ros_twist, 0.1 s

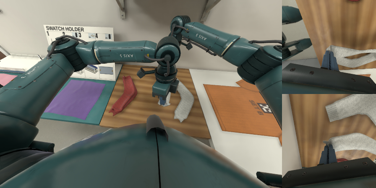R 577 -67 951, -1 13 -99, -92 -39 -4, 3. L 342 -57 949, -8 -12 -99, 92 -39 -3, 2. Base. Camera 104 9 1282, 62 8 -78, 12 -99 0

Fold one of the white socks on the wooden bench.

right_twist: {linear: {x: 0.001, y: -0.232, z: 0.009}, angular: {x: -0.17, y: -0.15, z: 0.01}}
right_gripper: {position: 0.000}
left_twist: {linear: {x: 0.004, y: -0.228, z: 0.013}, angular: {x: -0.22, y: 0.15, z: -0.05}}
left_gripper: {position: 0.004}
cmd_vel: {linear: {x: 0.000, y: 0.000}, angular: {z: 0.00}}
